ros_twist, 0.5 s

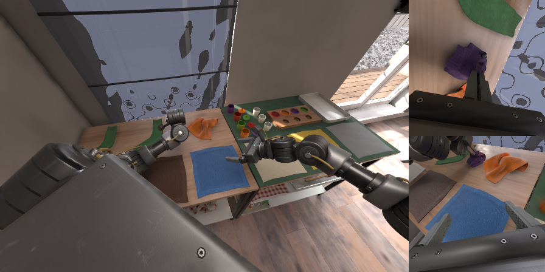R 510 147 859, 0 79 -62, 100 0 0, 110. L 529 517 784, 37 44 -82, 53 62 57, 3. Base. Head 34 49. Camera 115 44 1390, 54 37 -75, 56 -83 0

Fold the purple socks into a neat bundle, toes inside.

right_twist: {linear: {x: 0.000, y: 0.000, z: 0.000}, angular: {x: 0.00, y: 0.00, z: 0.00}}
right_gripper: {position: 0.110}
left_twist: {linear: {x: -0.009, y: -0.012, z: -0.018}, angular: {x: 0.00, y: 0.00, z: 0.00}}
left_gripper: {position: 0.000}
cmd_vel: {linear: {x: 0.000, y: 0.000}, angular: {z: 0.000}}
head: {pan: 0.00, tilt: 0.00}
